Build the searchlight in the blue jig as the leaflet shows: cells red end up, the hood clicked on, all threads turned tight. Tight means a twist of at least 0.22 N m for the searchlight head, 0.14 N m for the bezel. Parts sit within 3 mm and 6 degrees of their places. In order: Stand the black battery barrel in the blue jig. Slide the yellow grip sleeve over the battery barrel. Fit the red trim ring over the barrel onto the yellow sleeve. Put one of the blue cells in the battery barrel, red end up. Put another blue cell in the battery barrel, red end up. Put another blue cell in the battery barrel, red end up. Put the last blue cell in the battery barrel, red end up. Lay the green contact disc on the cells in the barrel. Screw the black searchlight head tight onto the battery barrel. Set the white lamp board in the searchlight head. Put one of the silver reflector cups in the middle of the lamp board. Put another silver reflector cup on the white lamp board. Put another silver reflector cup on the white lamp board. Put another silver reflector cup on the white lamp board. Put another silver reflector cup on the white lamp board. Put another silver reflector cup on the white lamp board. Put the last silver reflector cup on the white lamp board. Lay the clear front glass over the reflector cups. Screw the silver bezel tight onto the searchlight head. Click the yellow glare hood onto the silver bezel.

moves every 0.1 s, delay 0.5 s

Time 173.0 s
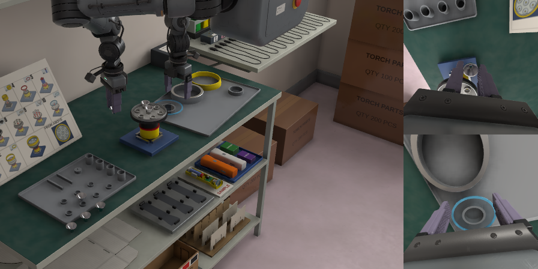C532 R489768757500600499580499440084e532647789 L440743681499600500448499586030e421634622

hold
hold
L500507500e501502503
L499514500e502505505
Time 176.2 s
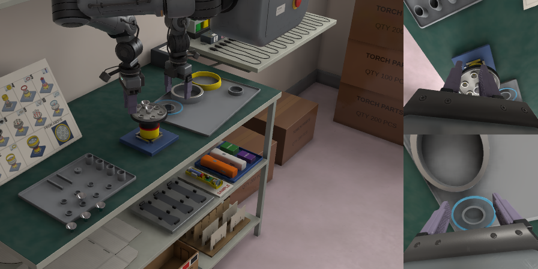C532 R489769757500600499580499440084e532647789 L451742673500600501462499593042e421634618

L489510448
L489510449e531498455
L488511450
L488512449
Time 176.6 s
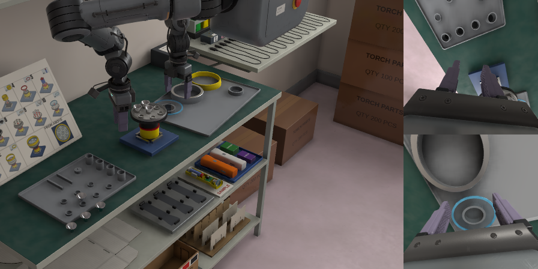C532 R489768757500600499580499440084e532647789 L445745651500600501462499593043e425634592

L489512450
L489514450
L489517451
L489519452
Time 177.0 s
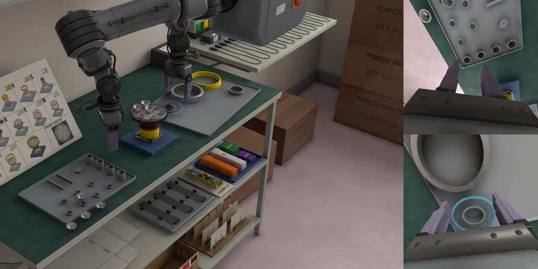C532 R489769757500600499580499440084e532647789 L439750625500600500462500593043e440633565

L489522453
L490525457
L493526470
L496523483
